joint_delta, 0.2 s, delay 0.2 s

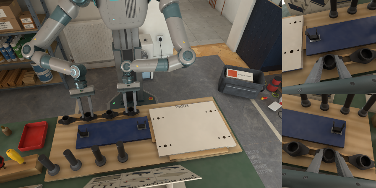R joints 28 53 -58 122 22 -71 -120, 551 -283 907, 54 3 -84, 6 -100 0, 41. L joints 51 14 -90 108 16 -92 -91, 552 -30 904, 56 -2 -83, -4 -100 0, 41. Torso joints 875. Base. Camera 1227 -32 1749, -68 7 -73, 13 99 -3

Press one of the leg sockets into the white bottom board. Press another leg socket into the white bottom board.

R557461514521542414489460 L529554525554539493480490 B500500500
